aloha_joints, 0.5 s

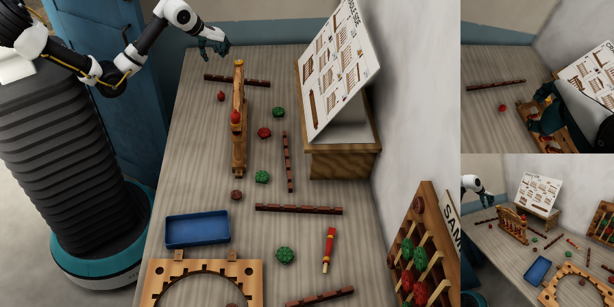R joints 31 -1 97 -4 -91 5, 568 -236 244, 0 0 -100, 99 -11 0, 43, tips 15 17 124, 24 76 125, 6 76 125, -10 40 66, -21 39 60. Torso joints 448. Base. Camera 13 -1303 1024, 33 60 -73, 84 -54 -6
[0.544, -0.014, 1.695, -0.078, -1.591, 0.085, 0.45, 0.015, 0.017, 0.124, 0.024, 0.076, 0.125, 0.006, 0.076, 0.125, -0.010, 0.040, 0.066, -0.021, 0.039, 0.060, 0.448, 0.000, 0.000, 0.000]

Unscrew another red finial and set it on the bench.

[0.662, 0.140, 1.638, -0.149, -1.707, 0.372, 0.46, 0.015, 0.017, 0.124, 0.024, 0.076, 0.125, 0.006, 0.076, 0.125, -0.010, 0.041, 0.066, -0.021, 0.039, 0.060, 0.448, 0.000, 0.000, 0.000]
